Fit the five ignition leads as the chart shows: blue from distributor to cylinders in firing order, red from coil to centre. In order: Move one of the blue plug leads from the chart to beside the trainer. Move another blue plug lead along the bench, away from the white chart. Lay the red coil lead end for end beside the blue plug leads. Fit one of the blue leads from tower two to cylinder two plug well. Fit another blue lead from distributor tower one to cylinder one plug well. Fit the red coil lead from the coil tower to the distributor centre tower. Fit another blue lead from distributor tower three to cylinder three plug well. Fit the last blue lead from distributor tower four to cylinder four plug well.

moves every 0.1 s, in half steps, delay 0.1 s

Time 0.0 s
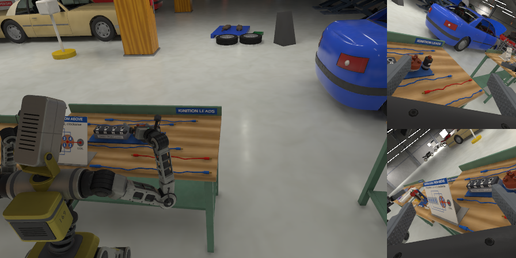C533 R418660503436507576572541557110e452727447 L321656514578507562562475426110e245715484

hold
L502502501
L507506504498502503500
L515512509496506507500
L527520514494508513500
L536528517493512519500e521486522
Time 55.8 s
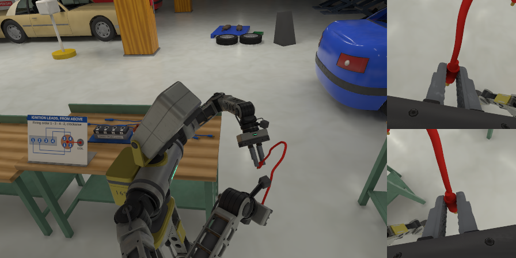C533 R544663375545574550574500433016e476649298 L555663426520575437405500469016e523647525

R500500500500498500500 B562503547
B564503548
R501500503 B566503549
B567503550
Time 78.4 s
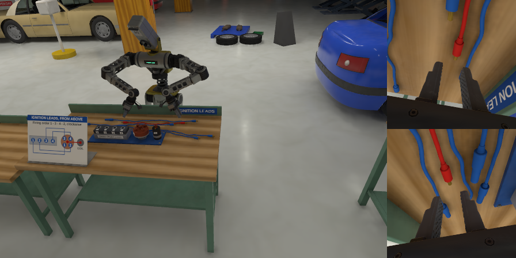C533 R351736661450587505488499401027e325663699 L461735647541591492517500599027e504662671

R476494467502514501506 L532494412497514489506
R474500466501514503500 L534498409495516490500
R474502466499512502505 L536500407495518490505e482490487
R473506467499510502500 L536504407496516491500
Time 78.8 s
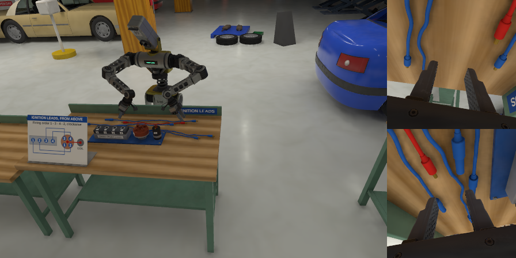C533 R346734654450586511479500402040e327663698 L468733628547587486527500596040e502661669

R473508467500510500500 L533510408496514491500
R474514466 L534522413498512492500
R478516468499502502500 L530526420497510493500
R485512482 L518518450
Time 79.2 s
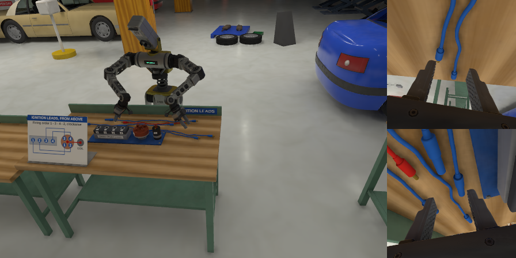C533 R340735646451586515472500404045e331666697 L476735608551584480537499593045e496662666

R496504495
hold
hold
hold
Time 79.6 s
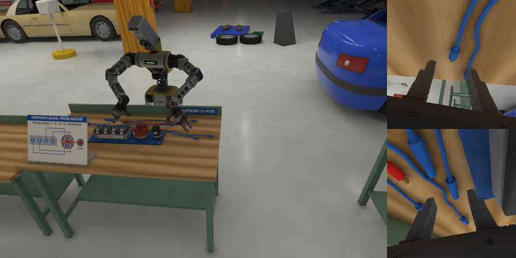C533 R338737644450585515472500404045e333667696 L478737602552583478539500592045e493663664

hold
R485522502500500500490 L515524495500500500493
R470546507501500498480 L531546491500500500485
R467554508 L534552490
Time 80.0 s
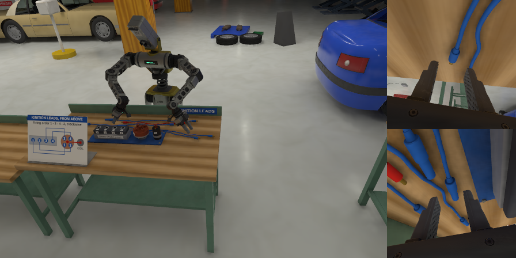C533 R336740645450585515472500404025e333668697 L481741601552583478539500592030e493664665

R471548508500502500500 L531548491
R479538508 L525540494
R485528505 L516530496
R489524503 L512522496
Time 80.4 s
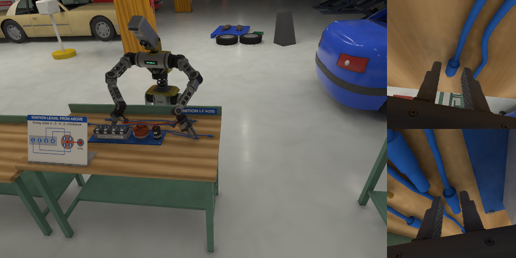C533 R330750646451586515471500404025e331673698 L487750599552583478539500592030e492670665

R492520502 L509518496
R496512502 L504510498
L503508499
hold
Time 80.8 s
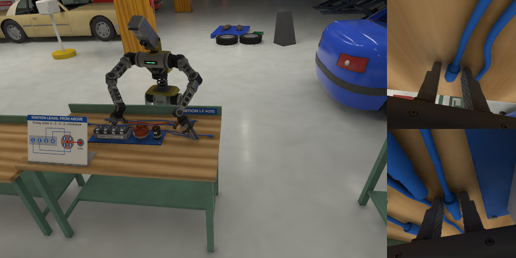C533 R329753647451586515471500404025e331676699 L488753599552583478539500592030e491671665

R500504500500500500475 L503508499500500500471
hold
hold
hold
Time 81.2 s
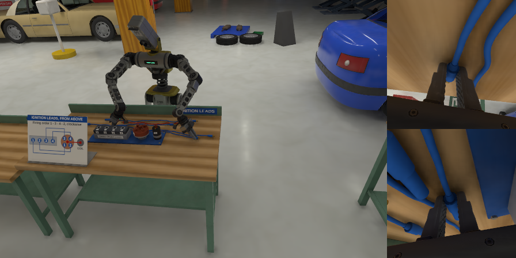C533 R329753647451586515471500404015e330676699 L488753599552583478539500592016e491671665

hold
hold
R503474495 L497478501
R511442493497502498500 L491448504500498504500
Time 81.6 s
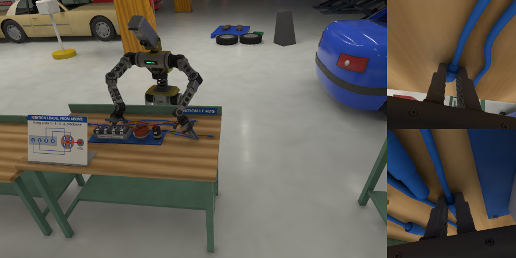C533 R329753647451586515471500404012e330676699 L488752599552583478539500592016e491671665

R520422494492506490500 L481424507497492512500
R526420492484510483500 L475418510495488520500
R531420488479514480500 L470418510493484526500
R533418488479516478500 L468418511492480528500
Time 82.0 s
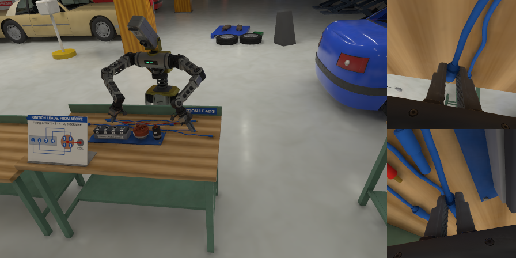C533 R334736645459591509465494406012e324666700 L484736600543587478533507594016e498664667

R531418488479516478500 L468420511491480530500
R528424489479516478500 L465424511493480531500
R522436487479516478500 L462436509493480531500
R516446489477516479500 L457448509493480531500
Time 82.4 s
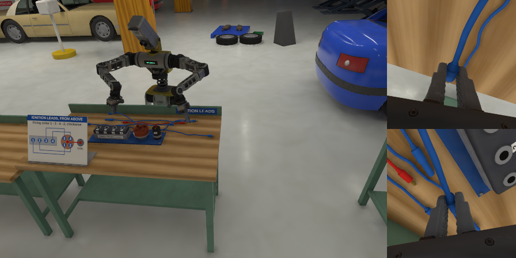C533 R340718642475597497452486413012e316657704 L476718603525594477515519597016e505658672

R509456489477514479500 L455458508493480531500
R505464489477514479500 L453466509491482530500e511488509
R500472488479514478500 L451472508491482530500
R496478491480514479500 L449478507493480531500
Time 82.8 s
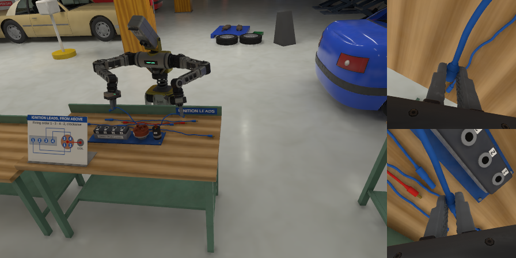C533 R342709640490598482440480423012e309654709 L466709605507596474495527596016e508655674

R494482491479514480500 L446486507493480531500
R492486490479514480500 L446488507491480530500
R489490491479514480500 L446490507490482532500
R489492491479514480500 L445494506490482532500
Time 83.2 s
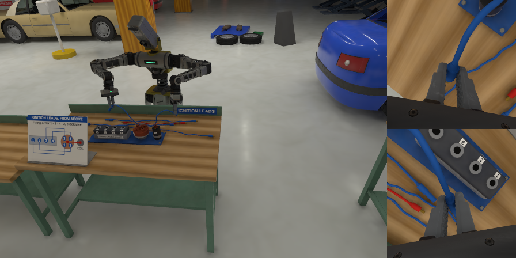C533 R340705638502595468429478433012e302655716 L454706606489594467474529592016e510655676

R487492490479512480500 L445494506493480531500
R485492491479512480500e472510534 L445494506493480531500
R485494491480514479500e474512536 L443494505491482530500
R486494492480514479500e476514532 L442496507491482530500
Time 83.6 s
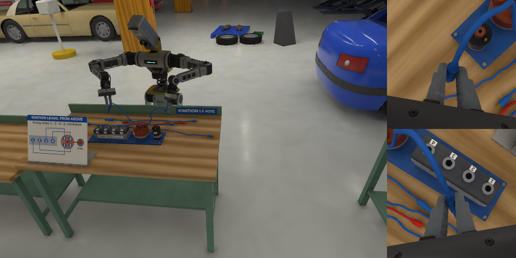C533 R337703636511587452419480444012e295658723 L442705608473587459454526585016e511657677

R486498492479514480500 L440498506490480532500
R483496490477514479500 L440498506490480532500
R483498490477514479500 L436500508493482531500
R481502489476516478500 L435502507493482531500
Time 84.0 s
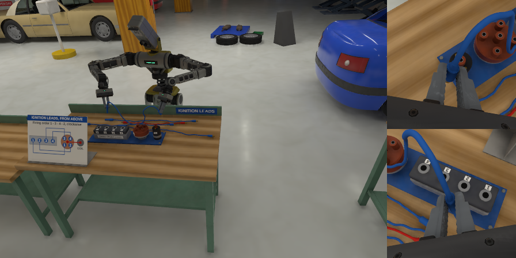C533 R334703634518576437411486457012e291662731 L428704609461576448437519575016e511660676

R481506489477516477500 L433506506491480530500e480512483
R479508488479514478500 L431508505492480528500e473518479
R483510482481514481500 L436510498493484526500
R485514475482512484500 L442516491494486522500
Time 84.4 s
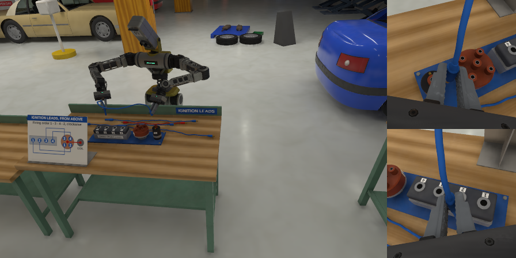C533 R330704631522560423405495469012e288668738 L413706610454564438424507564016e506663672

R490520463486508489500 L451520477495490516500
R494526452492506493500e518518471 L456524464495494511500
R500528442e525510455 L464530452499496506500
R503528441498500499500e529508448 L471530447
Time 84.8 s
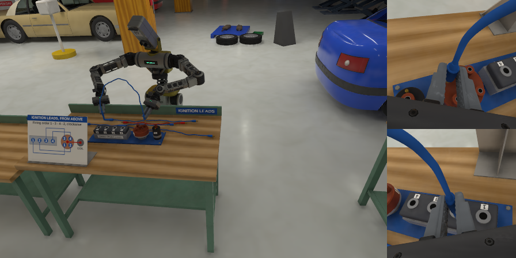C533 R328709622521552417403500475012e290673735 L402711604451556433419501559016e497670667

R501518463 L485518467
L496504491
hold
hold
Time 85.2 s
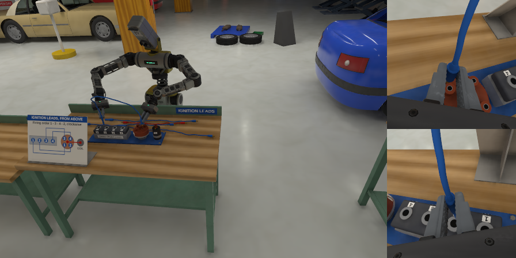C533 R328712615522551417403500475012e294674729 L399714599452556433419500559016e491672665

hold
hold
hold
hold
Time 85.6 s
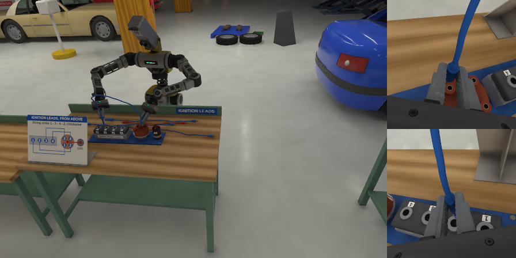C533 R328712615521551417403500475012e293674729 L399714599452556433419500559016e491672665

hold
hold
hold
R504512500 L496510502
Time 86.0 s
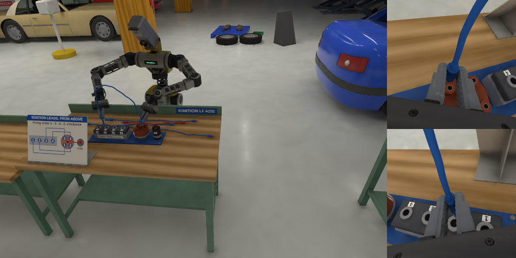C533 R328712615521551417403500475012e293674729 L399714599452556433419500559016e491672665

R511522502 L494520506
R513526501500502500500 L493526508
R512526503 L495524509
R508522502 L497520505
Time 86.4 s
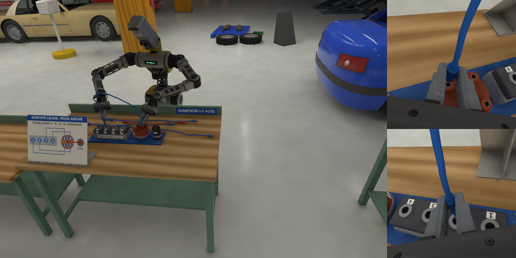C533 R330717616521552417403500476012e294677728 L398718600452556433419500559016e490675665

R503518502 L499520502
R500516500502500501500 L500516500
R500516500 L500516500
R500520500 L500518500
